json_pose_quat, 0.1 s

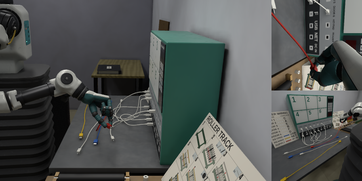R 424 -403 977, 34 -56 -75, 86 52 0, 1, tips 16 37 124, 15 60 126, 7 45 63, -10 43 56, -22 41 51. Base. Camera 388 -1343 1386, 14 95 -28, 99 -14 2
{"arm": {"position": [0.424, -0.403, 0.977], "rotation": [0.305, 0.459, 0.816, -0.174], "gripper": 0.001, "thumb": [0.016, 0.037, 0.124], "index": [0.015, 0.060, 0.126], "middle": [0.007, 0.045, 0.063], "ring": [-0.010, 0.043, 0.056], "little": [-0.022, 0.041, 0.051]}, "base": [0.000, 0.000, 0.000]}

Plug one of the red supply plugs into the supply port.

{"arm": {"position": [0.452, -0.404, 0.979], "rotation": [0.319, 0.390, 0.851, -0.148], "gripper": 0.000, "thumb": [0.018, 0.053, 0.117], "index": [0.019, 0.040, 0.119], "ring": [-0.010, 0.042, 0.056], "little": [-0.021, 0.041, 0.051]}}
